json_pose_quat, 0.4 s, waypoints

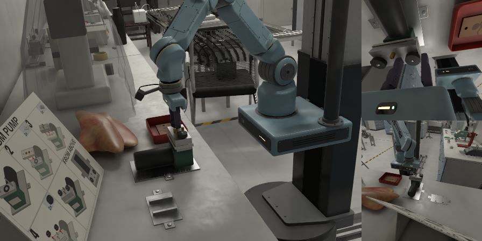R 537 260 122, 0 0 -100, 3 -100 0, 40. Camera 754 1292 570, -21 -89 -40, -96 26 -8
{"arm": {"position": [0.537, 0.260, 0.122], "rotation": [0.001, 1.000, 0.016, -0.001], "gripper": 0.040}}

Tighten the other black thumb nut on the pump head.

{"arm": {"position": [0.537, 0.263, 0.121], "rotation": [0.001, 1.000, 0.016, -0.005], "gripper": 0.000}}
